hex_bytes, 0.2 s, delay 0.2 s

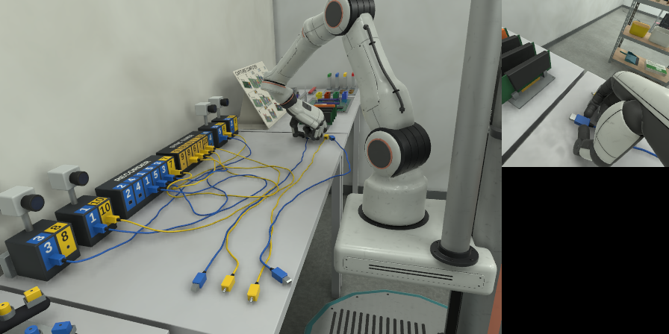R 192 430 1387, -4 92 39, 99 10 -14, 5, tips 24 48 155, 25 87 157, 9 62 105, -14 57 94, -30 55 85. Base. Camera 429, -3 36 93, 100 8 0

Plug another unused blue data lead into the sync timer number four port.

7FE7F87FB800800800FFC8088037EA8027F87EA8027FD7EE8017FF7F3800800800800800800
